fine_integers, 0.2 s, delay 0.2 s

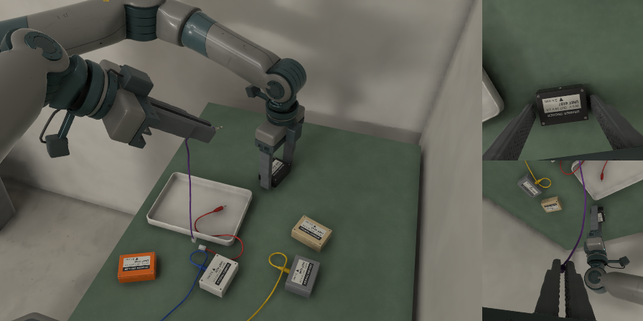R 541 326 331, 54 54 -64, -71 71 0, 8. L 610 573 20, 0 0 -100, 30 95 0, 86. Camera 756 -126 758, -23 67 -70, 95 32 0
54074,32608,33101,-8818,21242,4073,785,60960,57251,1980,4808,31026,7,8588

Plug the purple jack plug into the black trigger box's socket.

54097,32602,33095,-8817,21246,4070,0,60900,57273,1884,4805,31052,-5,5949
